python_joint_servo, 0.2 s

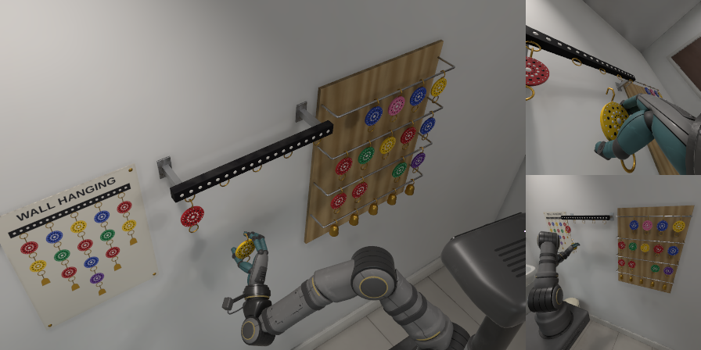R joints -31 38 22 103 57 -109 11, 515 239 1144, 100 0 0, 0 -76 64, 37, tips 12 12 104, 18 62 105, 3 61 105. Torso joints 565. Base. Camera -203 653 2167, 60 -40 -69, -55 -84 1
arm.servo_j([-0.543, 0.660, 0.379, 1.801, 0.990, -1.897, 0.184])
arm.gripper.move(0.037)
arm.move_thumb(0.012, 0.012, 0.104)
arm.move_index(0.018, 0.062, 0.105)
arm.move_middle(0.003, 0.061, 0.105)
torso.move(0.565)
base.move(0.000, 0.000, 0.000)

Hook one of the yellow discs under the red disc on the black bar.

arm.servo_j([-0.693, 0.775, 0.335, 1.532, 0.997, -1.877, 0.034])
arm.gripper.move(0.022)
arm.move_thumb(0.012, 0.014, 0.104)
arm.move_index(0.018, 0.060, 0.105)
